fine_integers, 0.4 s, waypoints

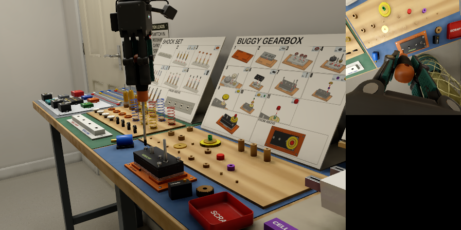R 728 -18 203, 0 0 -100, -84 -55 0, 30. Camera 213 -556 291, 73 64 -24, 65 -76 -6
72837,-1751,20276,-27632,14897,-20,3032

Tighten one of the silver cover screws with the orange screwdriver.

73094,-1653,20307,-31232,2327,-72,2107
